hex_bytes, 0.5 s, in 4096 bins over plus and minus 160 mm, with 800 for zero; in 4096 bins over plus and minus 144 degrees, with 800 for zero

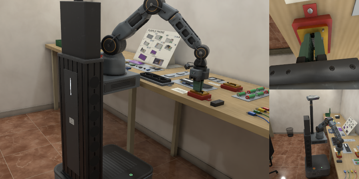R 345 377 1306, 0 100 0, 77 0 63, 7. Base. Camera 422, 1 29 96, 100 -4 0

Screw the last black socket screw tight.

8657668027FD801B60FFF800800800
